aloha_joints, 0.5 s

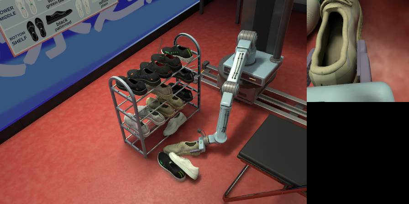R joints -14 108 2 38 -118 74 -58, 734 6 47, 55 -76 -34, -81 -58 0, 63. Torso joints 9. Base. Camera 1738 748 1593, -51 -54 -67, -66 75 -10
[-0.249, 1.885, 0.042, 0.658, -2.065, 1.296, -1.009, 0.88, 0.009, 0.000, 0.000, 0.000]

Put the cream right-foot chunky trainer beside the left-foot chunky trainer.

[-0.251, 1.889, 0.043, 0.638, -2.056, 1.298, -1.028, 0.69, 0.009, 0.000, 0.000, 0.000]
